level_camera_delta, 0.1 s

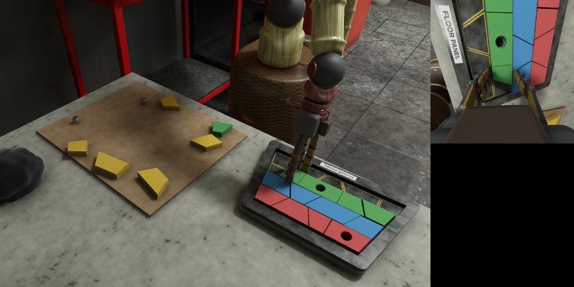R 228 656 683, -12 98 -18, -57 -21 -79, 60. Base. Camera 709, 1 64 77, 100 -2 0

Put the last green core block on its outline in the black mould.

R499488501500499500500 B500500500
